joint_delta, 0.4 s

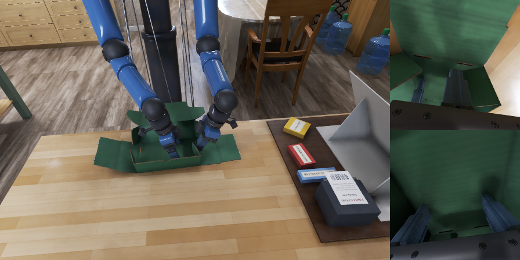R joints -30 19 62 14 -75 -67, 472 71 18, -2 25 -97, -100 -7 0, 90. L joints 6 8 80 26 -88 -92, 484 158 46, 4 -43 -90, 100 7 0, 0. Torso joints 786. Base. Camera 1108 142 705, -74 1 -67, 5 100 -4

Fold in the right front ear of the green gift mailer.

R500505469504525490501 L446551394506571524500 T499 B500500500
